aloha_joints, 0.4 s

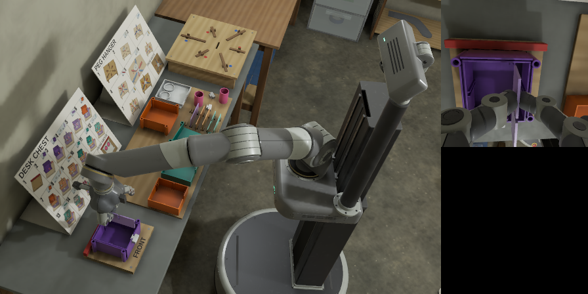R joints -41 54 -38 66 1 87 86, 698 213 145, -3 -10 -99, -27 -96 11, 0, tips 0 -7 173, 30 94 176, 0 12 176, -30 95 176. Torso joints 711. Base. Camera 458 1107 1608, -6 -63 -77, -100 -3 9
[-0.708, 0.940, -0.671, 1.148, 0.015, 1.510, 1.501, 0.00, 0.000, -0.007, 0.173, 0.030, 0.094, 0.176, 0.000, 0.012, 0.176, -0.030, 0.095, 0.176, 0.711, 0.000, 0.000, 0.000]

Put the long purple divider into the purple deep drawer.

[-0.708, 0.935, -0.666, 1.165, 0.033, 1.484, 1.505, 0.00, 0.000, 0.021, 0.156, 0.030, 0.094, 0.176, 0.000, -0.035, 0.143, -0.030, 0.095, 0.176, 0.711, 0.000, 0.000, 0.000]
